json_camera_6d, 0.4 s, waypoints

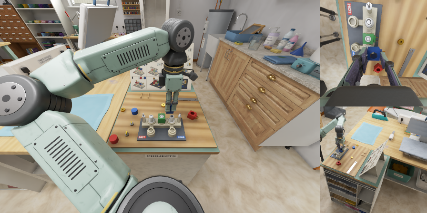R 42 -11 451, -1 73 69, -7 -69 72, 33. Base. Head 0 43. Camera 434, 0 -73 -68
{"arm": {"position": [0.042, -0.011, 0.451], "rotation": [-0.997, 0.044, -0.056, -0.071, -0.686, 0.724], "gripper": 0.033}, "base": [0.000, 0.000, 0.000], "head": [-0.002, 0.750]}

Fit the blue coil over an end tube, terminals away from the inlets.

{"arm": {"position": [0.053, 0.009, 0.442], "rotation": [-1.000, 0.003, -0.004, -0.005, -0.680, 0.733], "gripper": 0.000}, "base": [0.000, 0.000, 0.000], "head": [-0.003, 0.750]}
